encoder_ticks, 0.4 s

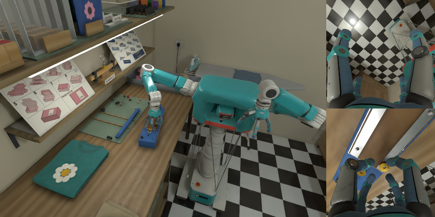R joints -29 103 32 130 -79 82 128, 284 -433 929, -1 0 -100, 0 100 0, 34, tips 0 -24 123, 24 0 123, 0 24 123, -24 0 123. L joints 106 47 -53 94 -66 115 -11, 399 132 1164, 1 0 -100, 0 -100 0, 126, tips 0 73 123, 73 0 123, 0 -73 123, -73 0 123. Torso joints 384. Base. Camera 1228 -87 1773, -78 -24 -58, -32 95 4
1722,3216,2409,3527,1152,2985,3503,34,0,-24,123,24,0,123,0,24,123,-24,0,123,3259,2585,1450,3117,1294,3360,1921,126,0,73,123,73,0,123,0,-73,123,-73,0,123,384,0,0,2048

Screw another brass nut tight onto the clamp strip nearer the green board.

1721,3150,2416,3392,1120,3054,2874,33,0,-23,123,24,0,123,0,23,123,-23,0,123,3257,2585,1450,3117,1293,3359,1921,126,0,73,123,73,0,123,0,-73,123,-73,0,123,385,0,0,2048
